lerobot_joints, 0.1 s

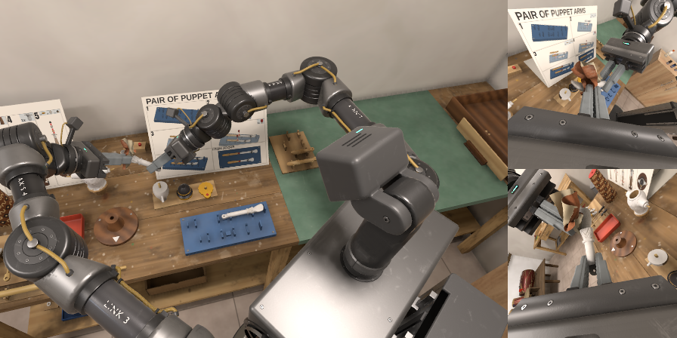R joints 91 27 -92 101 -30 -6 -46, 608 35 293, 34 78 -52, 57 -61 -55, 14. L joints 96 16 -85 40 -80 52 38, 649 83 333, -16 -81 -56, -98 5 22, 2. Torso joints 740. Base. Camera 49 292 1047, 38 -47 -80, -73 -68 5
{"right_j1.pos": 90.6, "right_j2.pos": 27.2, "right_j3.pos": -91.7, "right_j4.pos": 100.5, "right_j5.pos": -29.8, "right_j6.pos": -5.9, "right_j7.pos": -46.3, "right_grip.pos": 12, "left_j1.pos": 96.1, "left_j2.pos": 15.5, "left_j3.pos": -84.5, "left_j4.pos": 40.2, "left_j5.pos": -80.4, "left_j6.pos": 52.1, "left_j7.pos": 37.9, "left_grip.pos": 2, "t1.pos": 739.5, "forward.pos": 0.0, "left.pos": 0.0, "turn_left.pos": 0.0}

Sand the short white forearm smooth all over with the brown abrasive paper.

{"right_j1.pos": 90.4, "right_j2.pos": 27.3, "right_j3.pos": -91.7, "right_j4.pos": 100.6, "right_j5.pos": -29.3, "right_j6.pos": -5.7, "right_j7.pos": -46.9, "right_grip.pos": 0, "left_j1.pos": 97.0, "left_j2.pos": 14.9, "left_j3.pos": -87.3, "left_j4.pos": 38.7, "left_j5.pos": -79.9, "left_j6.pos": 54.5, "left_j7.pos": 37.2, "left_grip.pos": 0, "t1.pos": 739.4, "forward.pos": 0.0, "left.pos": 0.0, "turn_left.pos": 0.0}
